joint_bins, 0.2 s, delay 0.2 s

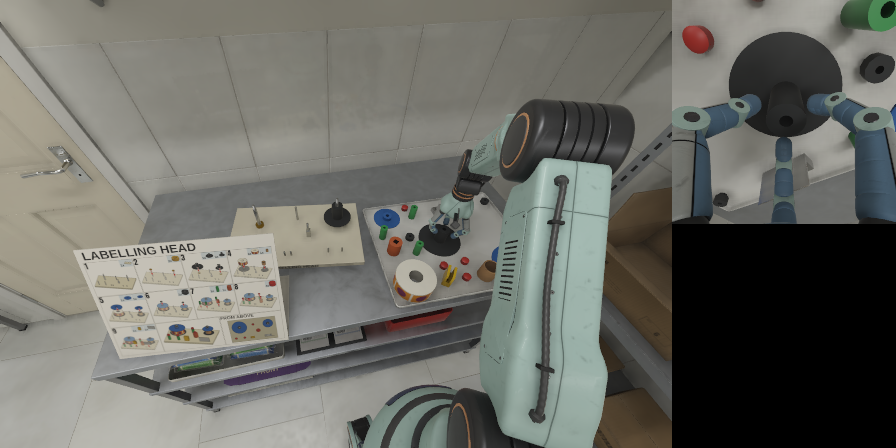R joints 28 46 87 3 44 -57, 500 -269 904, 0 0 -100, 90 44 0, 49, tips 0 -32 146, 28 17 147, -28 16 147. Torso joints 316. Base. Head -12 50. Camera 44 194 1564, 63 -14 -76, -21 -98 0

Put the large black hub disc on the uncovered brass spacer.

128 129 127 128 128 128 88 128 128 128 128 128 128 128 128 128 128 128 128 128 128 128
